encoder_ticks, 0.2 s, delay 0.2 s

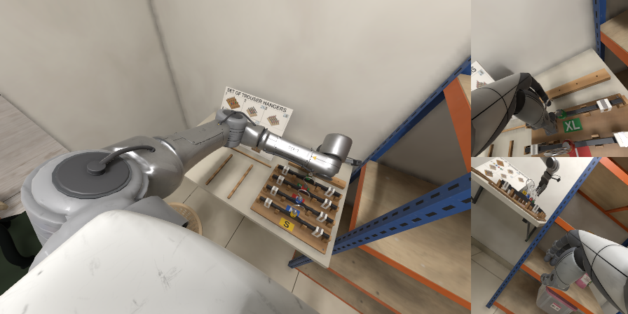R joints -1 59 -117 91 -83 -95 148, 98 -329 812, 49 5 -87, 87 7 50, 26, tips 15 30 134, 25 71 135, 6 72 136, -11 72 131. L joints 65 21 -78 91 39 -87 100, 652 -30 999, -15 -3 -99, -95 -26 15, 6, tips 17 -34 122, 19 -67 123, 7 -47 80, -11 -43 71. Torso joints 899. Base. Head 33 51. Camera 117 39 1592, 53 35 -78, 55 -84 0
2032,2717,720,3088,1101,962,3737,26,15,30,134,25,71,135,6,72,136,-11,72,131,2783,2290,1157,3079,2488,1060,3184,6,17,-34,122,19,-67,123,7,-47,80,-11,-43,71,899,0,0,2048,2424,2627

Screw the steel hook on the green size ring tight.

2033,2717,720,3087,1101,963,3739,26,15,30,134,25,71,135,6,72,136,-11,72,131,2835,2393,1089,3105,2638,1435,2588,6,16,-35,122,19,-67,123,7,-47,79,-11,-44,71,899,0,0,2048,2424,2627
